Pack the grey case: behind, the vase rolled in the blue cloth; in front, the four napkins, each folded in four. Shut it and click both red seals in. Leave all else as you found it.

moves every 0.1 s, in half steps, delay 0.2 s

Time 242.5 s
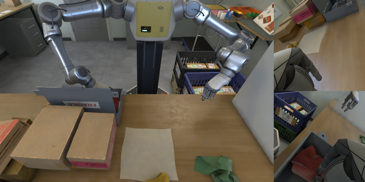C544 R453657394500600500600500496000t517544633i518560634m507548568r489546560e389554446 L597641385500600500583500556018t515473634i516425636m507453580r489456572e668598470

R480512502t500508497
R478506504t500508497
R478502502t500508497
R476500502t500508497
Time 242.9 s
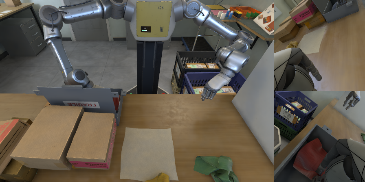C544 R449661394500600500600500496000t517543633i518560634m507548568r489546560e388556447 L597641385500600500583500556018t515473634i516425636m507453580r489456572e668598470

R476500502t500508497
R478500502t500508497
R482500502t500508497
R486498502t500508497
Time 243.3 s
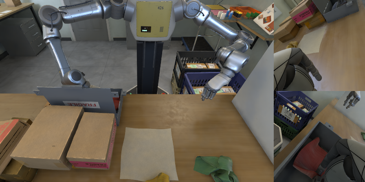C544 R444662394500600500600500496000t517543633i518560634m507548568r489546560e387556449 L597641385500600500583500556018t515473634i516425636m507453580r489456572e668598470

R492498502t500508497
Rt500508497
Rt500508498
Rt500508498
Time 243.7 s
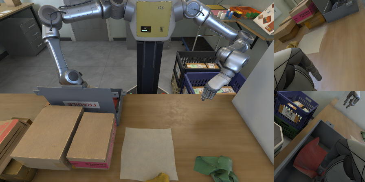C544 R441662394500600500600500496000t517544633i518560634m507548568r489546560e386556450 L597641385500600500583500556018t515473634i516425636m507453580r489456572e668598470

R500498502t500508497
R498498502t500507497
R494498502t500503499i501495499m500500502r500499503
R492498502t499496500i500502500m500499508r500497507
R490498502t498491501i499507501m500497508r500498507
R490498502t499493501i499505501m499499508r500499506
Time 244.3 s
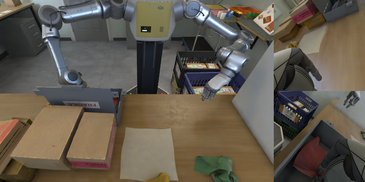C544 R440662394500600500600500496000t517542633i518560635m507548571r489545564e386556451 L597641385500600500583500556018t515473634i516425636m507453580r489456572e668598470

R490498502t499493501i499506501m499500505r500500505
R490500502t499497500
R490500502t499495500i499505500
R490498502t500499500i500501500
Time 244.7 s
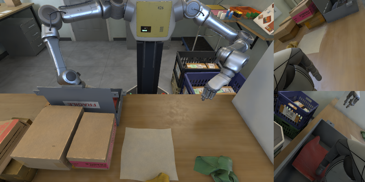C544 R438662394500600500600500496007t516534634i517567636m506547580r489544571e385556451 L597641385500600500583500556018t515473634i516425636m507453580r489456572e668598470

R490498502t500497500i500504500
R490498502i500502500
R490498502t499495500i499505500
R490496502t500498500i500502500
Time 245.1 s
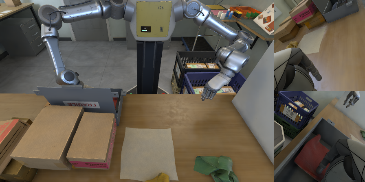C544 R436662394500600500600500496012t515530634i517571636m506547580r489544571e385556452 L597641385500600500583500556018t515473634i516425636m507453580r489456572e668598470

R490496502t499496500i499504500
R492496502t500499500i500502500
R492498502t499496500i499505500
R492498502i500503500
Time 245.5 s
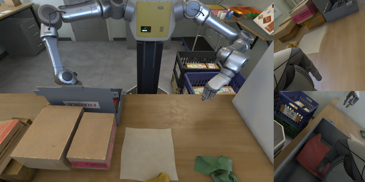C544 R433662395500600500600500496018t515527634i516574636m506547580r489544571e384556453 L597641385500600500583500556018t515473634i516425636m507453580r489456572e668598470

R494498502
hold
hold
R500490502
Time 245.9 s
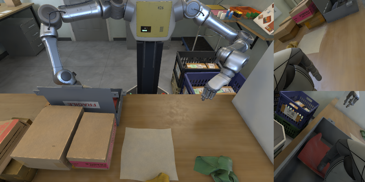C544 R432662395500600500600500496022t514524634i517577636m506547580r489544571e384556454 L597641385500600500583500556018t515473634i516425636m507453580r489456572e668598470

R500484502
R502476502
R502468502
R500460502
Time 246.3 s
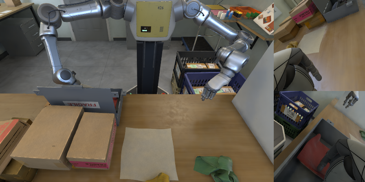C544 R432659395500600500600500496022t514524634i517577636m506547580r489544571e384554454 L597641385500600500583500556018t515473634i516425636m507453580r489456572e668598470

R502454500e500468504
R506450500500508500500
R514446500500516500500
R524442500500520500500
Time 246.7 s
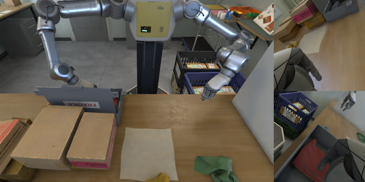C544 R433649394500600500600500493022t514524634i517577636m506547580r489544571e383548457 L597641385500600500583500556018t515473634i516425636m507453580r489456572e668599470

R536440498500520500500
R544440494500520498500
R550442494500522498500
R552446494500522500500
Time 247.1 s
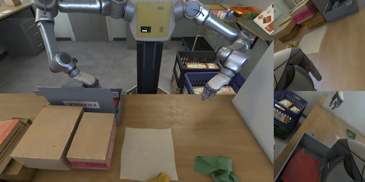C544 R440637393500600500598500478022t514524634i517577636m506547580r489544571e382540460 L597641385500600500583500556018t515473634i516425636m507453580r489456572e668598470

R552450494500522500500
R552456492500526500500
R550462492500530498500
R550464490500534498500
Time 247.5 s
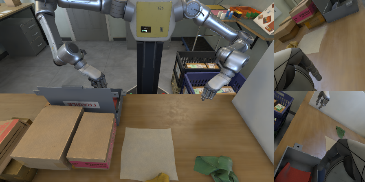C544 R451627391499600500592500461022t514524634i517577636m506547580r489544571e385532459 L597641385500600500583500556018t515473634i516425636m507453580r489456572e668598470

R552466490500534500500
R556468486500534500500e544446460
R558472484500532500500e556440454
R554478486500530500500e572430450
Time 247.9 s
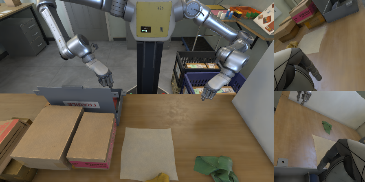C544 R462620388500600500579500439022t514524634i517577636m506547580r489544571e392521453 L597641385500600500583500556018t515473634i516425636m507453580r489456572e668598470

R546482488500526500500
R536484492500520500500
R524490496500514500500
R510494498
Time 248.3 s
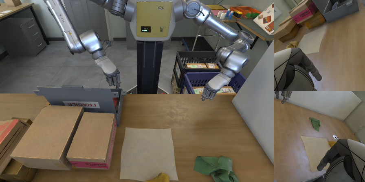C544 R472616385500600500566500425022t514524634i517577636m506547580r489544571e407507444 L597641385500600500583500556018t515473634i516425636m507453580r489456572e668598470

R502498500500502500500
hold
hold
L488498494500498500500t500501500
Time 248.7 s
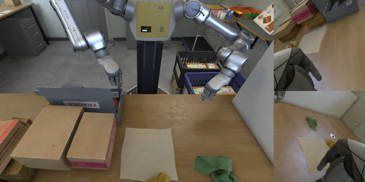C544 R474615384500600500564500423022t514524634i517577636m506547580r489544571e410504443 L597641385500600500583500556018t515473634i516425636m507453580r489456572e668598470

L474500486500494500500i500499500
L458502476500492500500t500502500
L446502466498488500500t500501500
L434506460498486500500t500502500i500498500
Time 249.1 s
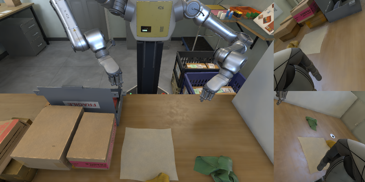C544 R474615384500600500564500423022t514524634i517577636m506547580r489544571e410504443 L592641382500600500580500559019t514474634i516424636m507453580r489456572e664601466

L426506456498484500500t500501500i500499500
L426508454498484500500t499503500i500497500
L426508456498484500500t500501500i500499500
L428510458498484500500t499503500i500496500
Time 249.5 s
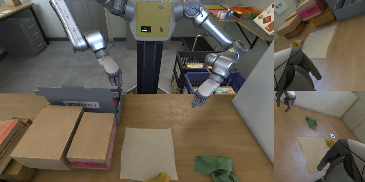C544 R474615384500600500564500423022t514524634i517577636m506547580r489544571e410504443 L575643371500600500572500569023t514477634i516422636m507453580r489456572e652610454

L428512458498484500500t500501500i500499500
L430514458498488500500t500502500i500498500
L434514458498490500500
L434514460498492500500
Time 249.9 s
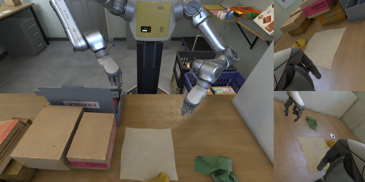C544 R473615384500600500564500423022t514524634i517577636m506547580r489544571e410504443 L561646363500600500565500576026t514478634i516420636m507453580r489456572e638616443

L434518462498492500500t500501500
L436520462498492500500
L438522462498494500500
L440522464498494500500
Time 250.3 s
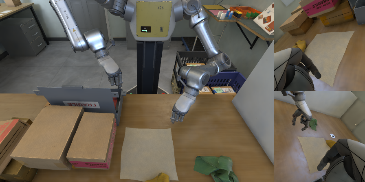C544 R473615384500600500564500423022t514524634i517577636m506547580r489544571e410504443 L547650354500600500561500580027t514479634i516419636m507453580r489456572e623619435

L442524466498494500500
L448522468498494500500
L456522474498494500500
L468516482
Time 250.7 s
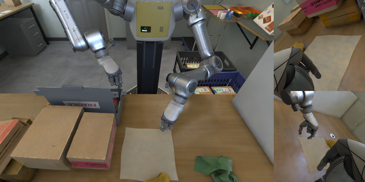C544 R473615384500600500564500423022t514524634i517577636m506547580r489544571e410504443 L534655347500600500557500582027t514479634i516419636m507453580r489456572e609619430

L480512488498498502500
L492504494
L500500500
L502498502
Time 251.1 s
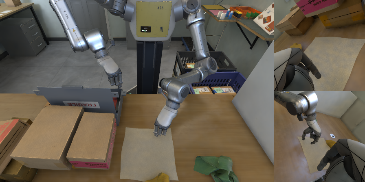C544 R473615384500600500564500423022t514524634i517577636m506547580r489544571e410504443 L528658343500600500556500583027t514479634i516419636m507453580r489456572e603620428

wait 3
L504498502
L506498500
hold
hold
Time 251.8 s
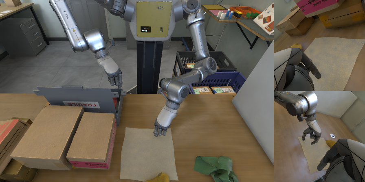C544 R473615384500600500564500423022t514524634i517577636m506547580r489544571e410504443 L529658343500600499555501583027t514479634i516419636m507453580r489456572e603620428

hold
L502500502
L502504502
L502510504
L502512504
L502516502
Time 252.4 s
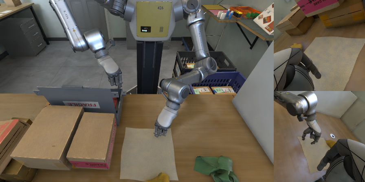C544 R473615384500600500564500423022t514524634i517577636m506547580r489544571e410504443 L529659343500600499555501583027t514479634i516419636m507453580r489456572e603620429

L500518502
L500518502
L502514502
L502510502
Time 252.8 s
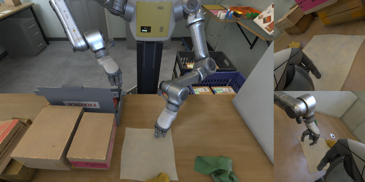C544 R473615384500600500564500423022t514524634i517577636m506547580r489544571e410504443 L529663343500600499555501583027t514479634i516419636m507453580r489456572e602621430

L500506502
L500502502
hold
hold
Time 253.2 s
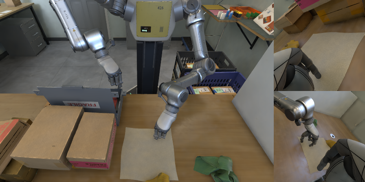C544 R473615384500600500564500423022t514524634i517577636m506547580r489544571e410504443 L529665343500600499555501583027t514480634i516419636m507453580r489456572e602622430

L504502508i500499500
L508502516
L514502524
L520502528i500500499
L524502534
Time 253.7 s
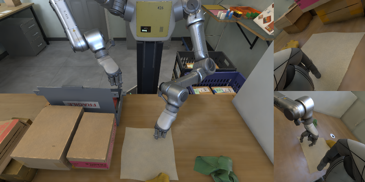C544 R473615384500600500564500423022t514524634i517577636m506547580r489544571e410504443 L530665345500600499556501583027t514479634i516418636m507453580r489456572e604623432

L526502538t500502500
L526502540t500503500
L526502540
L526502540i500501501
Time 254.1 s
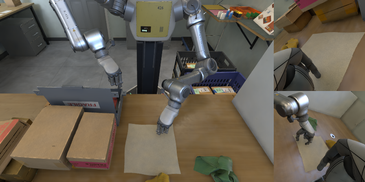C544 R473615384500600500564500423022t514524634i517577636m506547580r489544571e410504443 L534665352500600499555501583026t514478634i516418635m507453580r489456572e611626437

L526502538t499503501
L526502538
L526502540
L526502540
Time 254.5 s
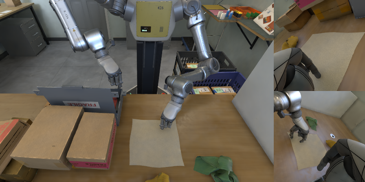C544 R473615384500600500564500423022t514524634i517577636m506547580r489544571e410504443 L539665359500600499556501583027t514479634i516419636m507453580r489456572e617629443

L526504540t499503500
L526504540
L526502540
L528502540
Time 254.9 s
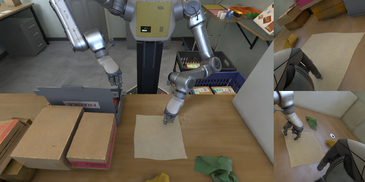C544 R473615384500600500564500423022t514524634i517577636m506547580r489544571e410504443 L545665367500600499555501583027t514479634i516419636m507453580r489456572e623630449

L526502540
L526502540
L524502538
L524502536
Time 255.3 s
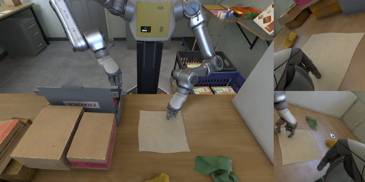C544 R473615384500600500564500423022t514524634i517577636m506547580r489544571e410504443 L550665375500600499555501583028t514480634i516419636m507453580r489456572e629632456

L520502532
L516502524
L512502516
L508502510
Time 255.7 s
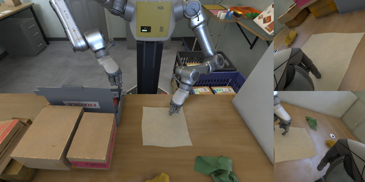C544 R473615384500600500564500423022t514524634i517577636m506547580r489544571e410504443 L554665382500600499556501583028t514480634i516419636m507453580r489456572e634632461

Li500500499
hold
hold
Lt500502500
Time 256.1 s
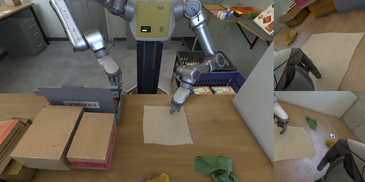C544 R473615384500600500564500423022t514524634i517577636m506547580r489544571e410504443 L555665383500600499556501583028t514480634i516419635m507453580r489456572e635632462

R508498500498500498500
R528496492496498494500
R556494480492498488500 Li500500501
R582490465488500480500 Lt500498500i500502500
R600488453486502474500e516550454 Lt501492499i501507499m500500498r500500498
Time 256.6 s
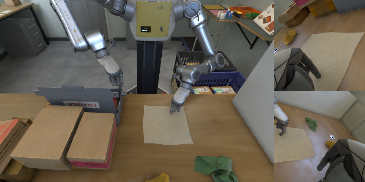C544 R477615383503600498564496424022t514524634i517577636m506547580r489544571e412506440 L555665384500600499556501583028t514480634i516419635m507453580r489456572e635632462

R608488441482506472500e518566446 Lt501488498i501510498m500500496r500500497
R606492433480514472500e522576442 Lt501491499i501506499r500500497
R598502429480522474500e526590440 Lt499506501i499493501m499500502r500500502
R582516429484530480500e528602442 Lt498511502m500501504
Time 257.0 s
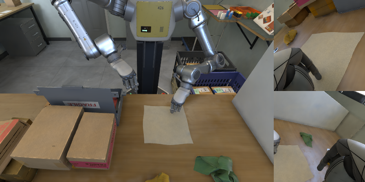C544 R502613369523596485558474423022t514524634i517577636m506547580r489544571e417517429 L556665383500600499555501583014t515471633i517428634m507453576r489456569e635632462

R560534436490538490500e528610448 Lt498512501m500500502
R538554450498542498500e526618456 Lt499509501i500497501m500500501
R518576470508542508500e528618464 Lt499507501
R504588492518538514500e532610472 L500502502m500500501
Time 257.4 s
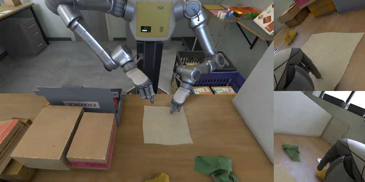C544 R515618355526593474538466414022t514524634i517577636m506547580r489544571e423538418 L555665383500600499555501583027t514479634i516419635m507453579r489456572e635632462

R496594514524532518500e528602482 Le500496498
R492588530526524520500e522592490
R492578538528516520500e520576494 Lt500501500
R496556536524510516500e520558496 Li500501500
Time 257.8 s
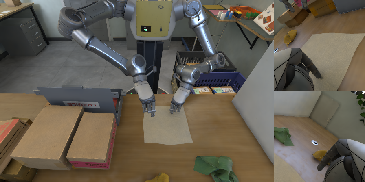C544 R516637355510598484517482403022t514524634i517577636m506547580r489544571e429559414 L555665383500600499555501583031t513483635i516418636m507453580r489456572e635631461

R498536528516506510500e514536498 Lt500500499
R498516516e510516498
R498504506502500502500e506504498 Lt500499500i499501499
Re500500500 Lt500498500
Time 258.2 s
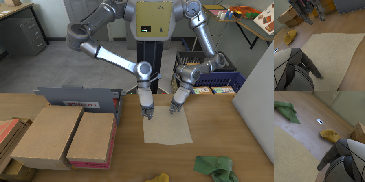C544 R515648362501600499511499401022t514524634i517577636m506547580r489544571e431567413 L555665383500600499555501583031t513483634i516418636m507453580r489456572e635632462

hold
R500498502 Lt500498500
Ri500501500 Lt500497500i500499500
R500500502t500499500 L500496502
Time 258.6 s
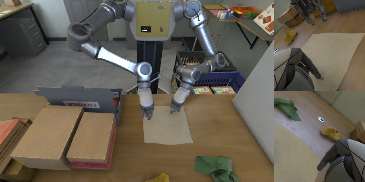C544 R514648362500600500512500401022t514524634i517577636m506547580r489544571e431567413 L555665383500600500555500583029t513482634i516419635m507453580r489456572e635632462

R500504502 L500490500
R500508502t500498500i500502500 L502482496
R500510502t500499500i500501500 L502474494
R498514502t500498500i500503500 L504472490500496500500
R498516502t500498500 L508476484500492500500
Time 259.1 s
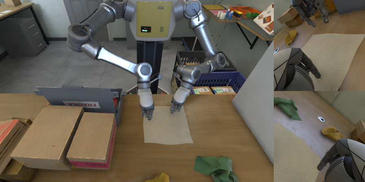C544 R515650362500600500512500401025t514522634i517579636m506547580r489544571e431568413 L556662382499600499555501583027t514479634i516419635m507453580r489456572e635630460

R500516502 L512482474500486500500
R500514502 L516488464500478500500
R498514502i499500500 L522490456500472498500
R498514502 L522492452500470498500
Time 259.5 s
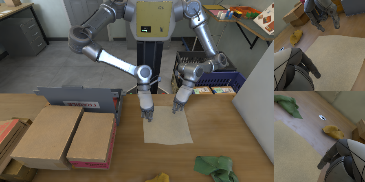C544 R515653362500600500512500401027t514521634i517581636m506547580r489544571e432571414 L558658378499600500548501587027t514479634i516419635m507453580r489456572e634630457

R498514502 L522492452498472500500
R500514502 L520494456498472500500
R500514502 L516500468498476498500
R500516502 L512504476498482498500
